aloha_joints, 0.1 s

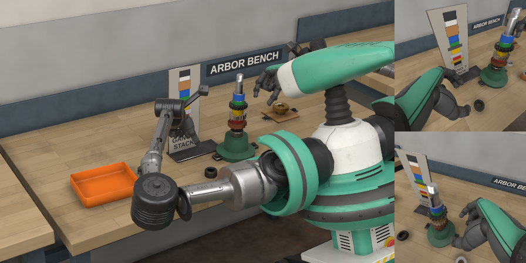R joints 120 62 -73 127 -99 68 -101, 524 -77 189, 0 49 -87, 100 1 0, 32, tips 15 14 124, 15 79 126, 6 44 74, -10 40 66, -21 39 59. L joints 143 88 -106 129 102 -54 40, 498 192 134, -9 -49 -87, -98 19 -1, 51, tips 15 -14 124, 24 -79 125, 6 -79 125, -10 -40 66, -21 -39 59. Torso joints 73. Base. Camera -769 1017 957, 74 -49 -47, -54 -84 2
[2.493, 1.541, -1.858, 2.253, 1.780, -0.936, 0.695, 0.53, 0.015, -0.014, 0.124, 0.024, -0.079, 0.125, 0.006, -0.079, 0.125, -0.010, -0.040, 0.066, -0.021, -0.039, 0.059, 2.089, 1.082, -1.268, 2.218, -1.721, 1.192, -1.763, 0.33, 0.015, 0.014, 0.124, 0.015, 0.079, 0.126, 0.006, 0.044, 0.074, -0.010, 0.040, 0.066, -0.021, 0.039, 0.059, 0.073, 0.000, 0.000, 0.000]

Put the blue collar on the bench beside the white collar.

[2.495, 1.542, -1.855, 2.253, 1.783, -0.939, 0.695, 0.52, 0.015, -0.014, 0.124, 0.023, -0.079, 0.125, 0.007, -0.079, 0.125, -0.010, -0.040, 0.066, -0.021, -0.039, 0.059, 2.181, 0.942, -1.290, 2.110, -1.730, 1.253, -1.686, 0.34, 0.015, 0.014, 0.124, 0.015, 0.080, 0.126, 0.006, 0.044, 0.074, -0.010, 0.040, 0.067, -0.021, 0.039, 0.060, 0.072, 0.000, 0.000, 0.000]
